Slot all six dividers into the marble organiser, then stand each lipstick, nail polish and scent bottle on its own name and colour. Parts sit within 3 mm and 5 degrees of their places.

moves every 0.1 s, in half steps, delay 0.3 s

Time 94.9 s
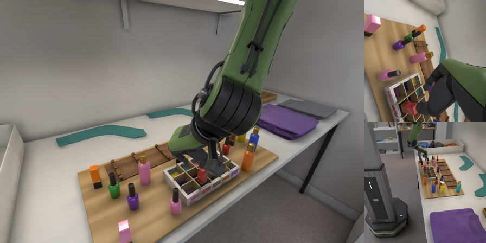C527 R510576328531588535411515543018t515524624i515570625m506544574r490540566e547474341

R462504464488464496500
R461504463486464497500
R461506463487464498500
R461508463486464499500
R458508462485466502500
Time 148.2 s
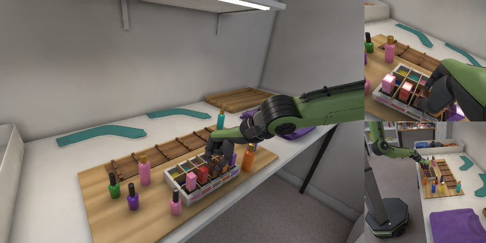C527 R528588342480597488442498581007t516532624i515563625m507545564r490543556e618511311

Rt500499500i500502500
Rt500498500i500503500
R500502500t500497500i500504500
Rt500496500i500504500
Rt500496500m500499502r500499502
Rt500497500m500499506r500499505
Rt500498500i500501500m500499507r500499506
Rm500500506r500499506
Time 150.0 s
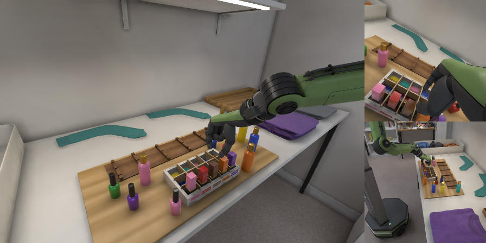C527 R530577350490599497440496580017t515524624i515570625m506543574r490540566e619505321

R511518608514516473500
R514518604509518476500
R512514591508516481500
R510508571505506485500
R509502546505500490500
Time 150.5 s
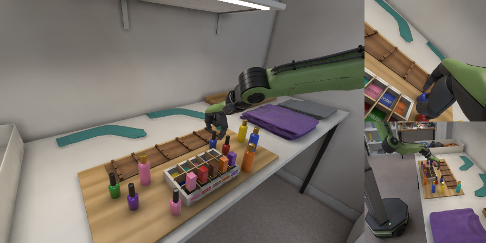C527 R534580377514598511446498584017t515524624i515570625m506543574r490540566e605507327

R505498520
hold
hold
hold
hold
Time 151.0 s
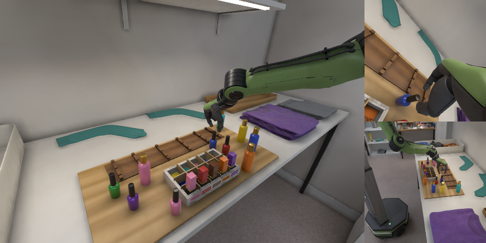C527 R536582390524596514449500586017t515524624i515570625m506543574r490540566e598507330

R500506500500492500500t500503500i500497500
R500510500502488499500
R502516499500490500500t500508499i500492499m500501498r500500498
R499518498t499500500i500499500m500501500r500500501
R499524498498494501500t500506499i500494499m500500499r500500499
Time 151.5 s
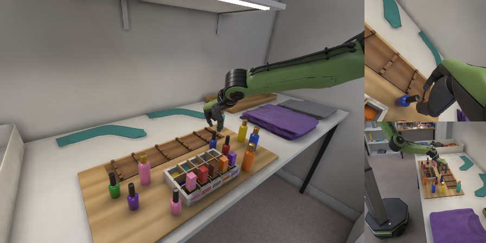C527 R536583390524596516446500584015t516526624i516568625m506543574r490540566e599507330

R499524498498490501500t500497501i500502501m500500502r500500501
R502518499t500503499i500496499m500500501
Rt500497501i500502501r500500501
hold
R500498500500500500500
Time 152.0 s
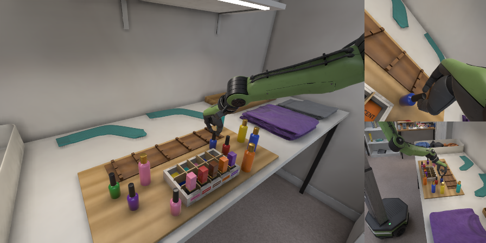C527 R536588390522596516441500580010t515529624i516564625m506543574r490540565e597508328

Ri499501500
hold
Rt500506500i500494500
hold
Rt500506500i501493500
Rt500505500i501493500
Rt500501500i501496500
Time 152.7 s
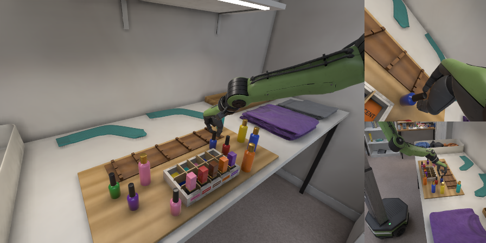C527 R536588390522596516441500580006t515531625i515561626m506544574r490540566e597508328

Rt500506498i501493497r500500499
Rt501511496i502489495m500500497r500500497
Rt502515495i502487495
R499492498500502500500m500500497r500500497
R498476497500508500500i502487495m500500497r500500497
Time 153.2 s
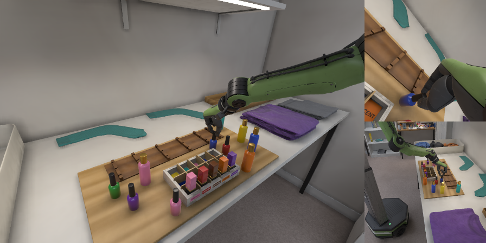C527 R536588390522596516441500580003t515533625i516558625m506544573r490540565e598508328

R492458486502504499500m500500497
R484448470504492500500m500500497r500500497
R477446453504480500500
R471454445505470497500m500500497r500501497
R464462433504464495500
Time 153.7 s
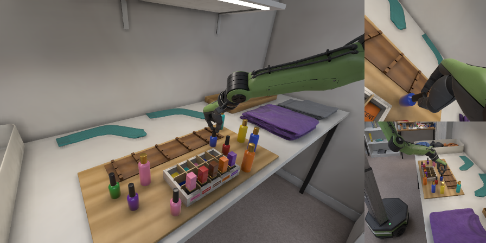C527 R535581387522596517441499581002t515534624i517558625m506544568r490540560e601507329

R456466419502464496500
R450466409499464498500m500500497r500501498
R448470403500466500500
R449478400497468502500
R448486398495470503500m500501499r500501499
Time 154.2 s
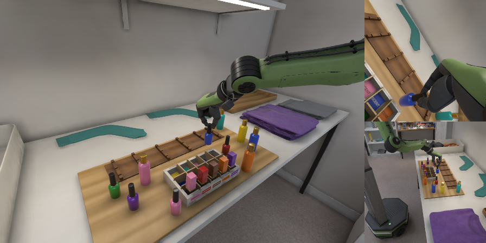C527 R525570370518595526420498560002t515534624i517558625m506544565r490541557e606507326

R447494401495472503500
R448502403495472503500
R455510417495474503500
R466518436497480502500
R481518460498486501500
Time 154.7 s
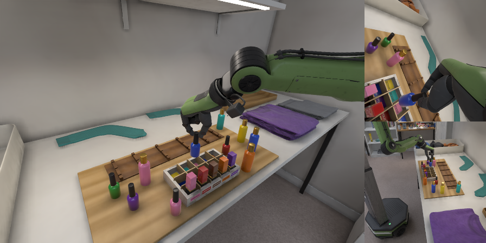C527 R511567345509596527407498537003t515534624i517558625m506545563r490543555e603516312

R491510482
hold
hold
hold
Rt503514496
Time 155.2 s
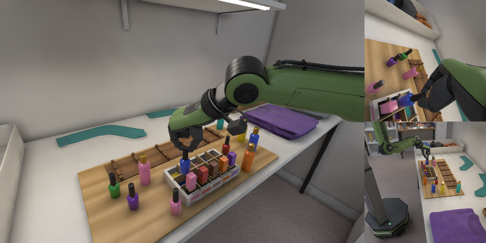C527 R506570336505596527404498527003t515534624i517557625m506545563r490543555e599520304

hold
hold
R501500497
hold
hold
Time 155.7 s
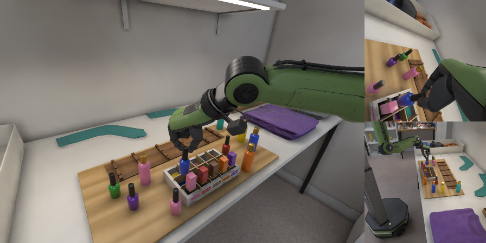C527 R506570336505596527404498527003t516534624i517557625m506545563r490543555e599520304

hold
R500508500504494500500
R499516503506490499500
R499526503508488498500
R498530501505490497500
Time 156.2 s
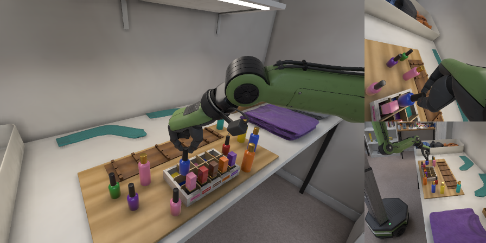C527 R506570336505596528403497525003t516534624i517557625m506545563r490543555e600520303

R498532501503492498500
R498532501
R500534500500496500500
R499534498
R499532498500498500500
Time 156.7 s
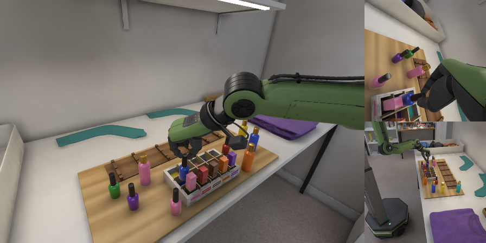C527 R506578337504595532402498518003t516534624i517557625m506545563r490543555e599521302

R500528500500498500500
R502518499
hold
hold
R500504500500500500500
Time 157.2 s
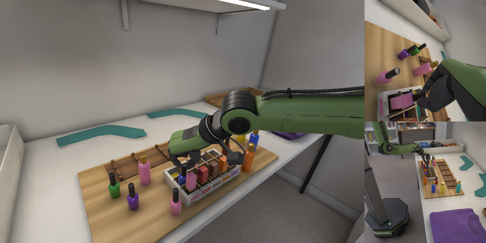C527 R506585337503595532401498516003t516534624i517557625m506545563r490543555e597521300

hold
Rt502514495i501488496
R500500500500500500500
hold
hold
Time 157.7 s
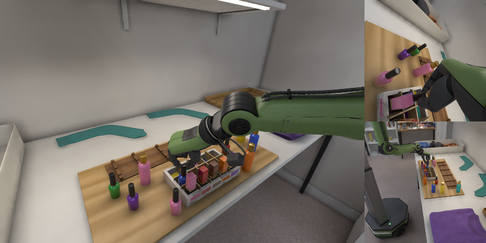C527 R506585337503595532401498515003t516534624i516557625m506545563r490543555e597521300

hold
Rt502512496i502489496
Rt501505499i501495499
Rt500499500i500501500
Rt500498500i500502500
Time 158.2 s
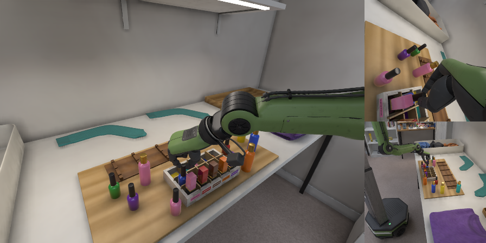C527 R506585337503595532401498515002t516534624i516558626m506545563r490543555e597521300

Rt500497500i500503500
Rt500496500i499504500
Rt500495500i499506500m500498503r500499504
Rt499496500m500498505r500497506
Rt500499500i500502500m500499507r500497507
Rm500500504r500499506
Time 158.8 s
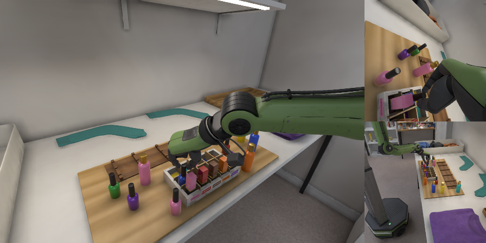C527 R506585337503595532401498515008t516531624i516562626m506545563r490543555e597521300

Rr500500504
R500486500500502500500t499500500m500500502r500501503
R503470501r500500502
R511448510500508500500m500500502
R523434523500514500500m500500502
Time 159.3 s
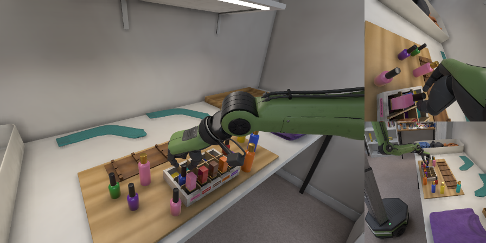C527 R506585337503595532401498515012t516528624i515566626m507543569r490540565e597521300

R542444547498522501500m500500502
R562470568499526503500m500500502
R573494582498530501500m500501502
R575508586497532499500
R572520585496534498500
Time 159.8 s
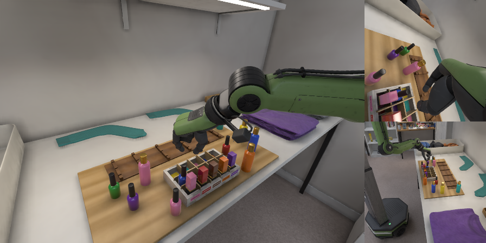C527 R512572343506595531404497527012t515528624i515566626m507543572r490540566e606516311

R571526583496536498500
R569526580496538498500
R569526580497538499500
R564526576497536499500
R561522571500536500500
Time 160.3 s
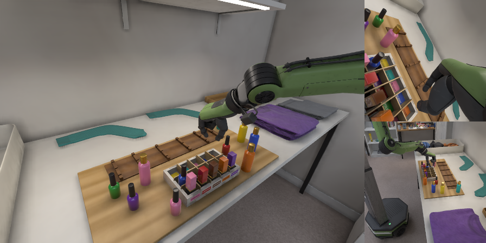C527 R530575362514596526414499551012t515528624i515566626m507544574r490540566e613507323

R545512555500530500500
R529506536500522500500
R513500518500512500500
R505498509500506500500
hold
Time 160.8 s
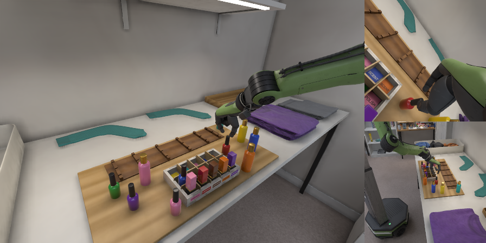C527 R546582380521596518436500577012t515528624i515566626m507544574r490540566e614501330

hold
R501502497500494500500
R501506497502488499500
R502510499500488500500
R500514500500492500500
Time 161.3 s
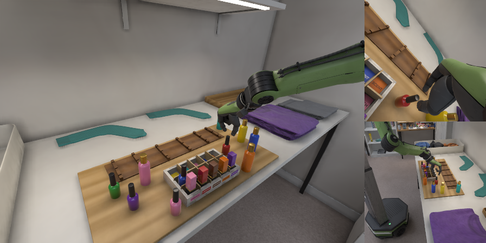C527 R548582382522596517439500579012t515528624i515566626m507544574r490540566e614501330

R499516498
R499516498498498501500
R500518500498494501500
R502520499500492500500
R500512500500494500500
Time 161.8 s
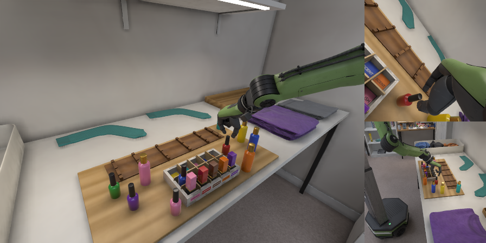C527 R548585381521596519433500574012t515528624i515566626m507544574r490540566e614502329

R500504500
hold
hold
Rt500505500i500494500
hold
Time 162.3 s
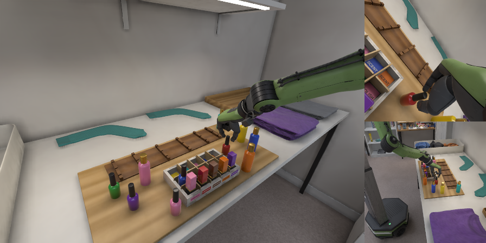C527 R548588381520596519430500572012t515528624i515566626m507544574r490540566e613503328

Ri500493500
Rt500504500i501493500
Rt500504500
Rt501503499i501495498
Rt501508497i501491496m500500498r500500498
Rt501513495i502486494m500500497r500500497
